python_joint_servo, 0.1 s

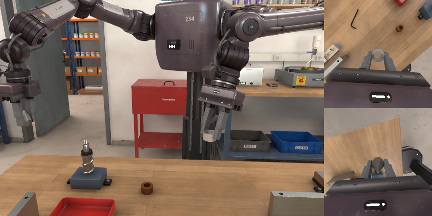R joints 110 21 -143 58 -58 39 -158, 635 -286 185, 0 0 -100, -95 -31 0, 31. L joints 96 72 -102 126 -67 -13 121, 444 242 185, 32 -12 -94, -35 -94 0, 32. Torso joints 860. Base. Camera 1011 429 419, -83 -49 -27, -51 86 0
right.servo_j([1.914, 0.365, -2.501, 1.017, -1.006, 0.674, -2.761])
right.gripper.move(0.031)
left.servo_j([1.676, 1.255, -1.785, 2.206, -1.164, -0.230, 2.115])
left.gripper.move(0.032)
torso.move(0.860)
base.move(0.000, 0.000, 0.000)

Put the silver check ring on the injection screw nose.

right.servo_j([1.915, 0.366, -2.501, 1.019, -1.006, 0.674, -2.761])
right.gripper.move(0.000)
left.servo_j([1.655, 1.058, -1.757, 2.145, -1.184, -0.257, 2.244])
left.gripper.move(0.000)
